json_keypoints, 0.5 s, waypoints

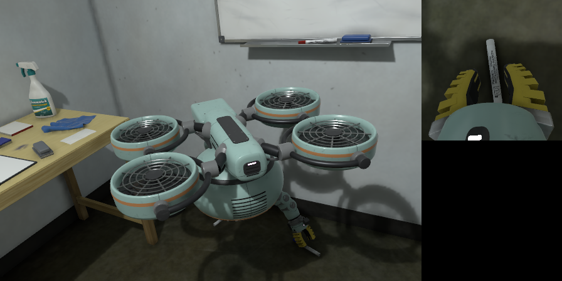R 153 -350 44, -51 -25 -82, -42 91 -1, 39. Camera -1059 260 1273, 88 -16 -44, -24 -96 -13
{"arm": {"points": [214.8, -320.3, 142.2, 165.7, -376.5, 43.8, 140.9, -323.5, 43.3]}}

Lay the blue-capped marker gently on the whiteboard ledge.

{"arm": {"points": [214.3, -318.7, 114.3, 164.9, -373.3, 15.3, 141.2, -321.4, 15.0]}}
